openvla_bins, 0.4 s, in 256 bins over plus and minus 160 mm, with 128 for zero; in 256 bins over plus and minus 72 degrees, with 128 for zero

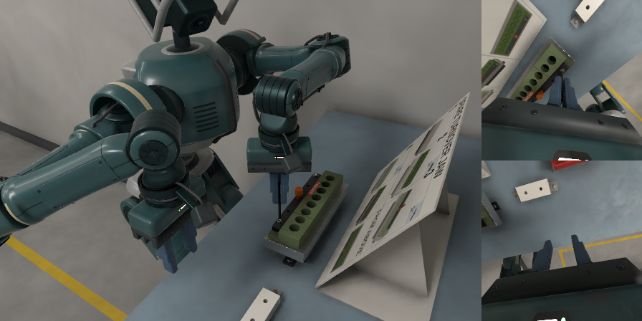R -95 147 564, 6 83 55, -54 49 -68, 38. L 74 69 690, 7 82 56, -99 2 10, 5. Base. Camera 586, -6 -83 -55

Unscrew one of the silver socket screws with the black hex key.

128 128 128 128 128 128 87 127 130 128 128 128 128 0 128 128 128
